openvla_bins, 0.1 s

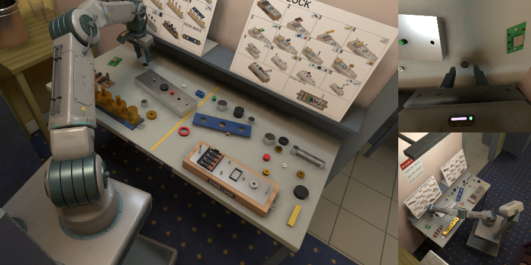R -242 -330 1168, -1 55 84, -83 -47 30, 43. Base. Camera 745, 11 -66 -75

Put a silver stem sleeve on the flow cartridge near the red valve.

128 129 128 128 128 128 100 128 128 128
